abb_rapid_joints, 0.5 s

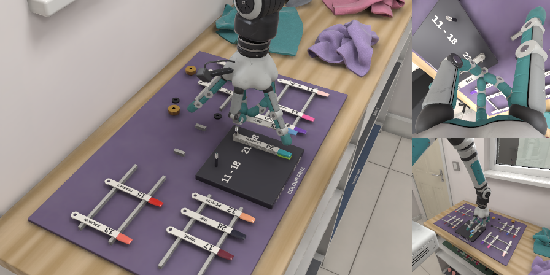R joints 10 43 111 13 27 73, 538 -55 72, 1 10 -99, -8 -99 -10, 11, tips 0 -13 133, 103 -34 138, 7 10 133, -8 12 132, -103 -34 138. Torso joints 753. Base. Camera 301 686 713, 30 -68 -67, -92 -40 1
MoveAbsJ [9.9,43.2,111.0,13.5,26.9,72.7], vmax, fine, tool0;
g_MoveTo 10.8;
Set_thumb [0.0,-13.2,133.3];
Set_index [103.1,-33.9,137.6];
Set_middle [7.2,10.4,132.6];
Set_ring [-8.1,11.9,131.7];
Set_little [-103.1,-33.7,137.6];
Set_torso [753.0];
Set_base [0.0,0.0,0.0];

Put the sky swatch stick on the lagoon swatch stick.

MoveAbsJ [8.7,44.0,111.0,15.5,26.2,71.9], vmax, fine, tool0;
g_MoveTo 7.9;
Set_thumb [0.0,-10.9,131.3];
Set_index [105.6,-34.3,135.0];
Set_middle [7.9,8.9,132.2];
Set_ring [-7.4,10.2,130.7];
Set_little [-105.4,-34.2,135.2];
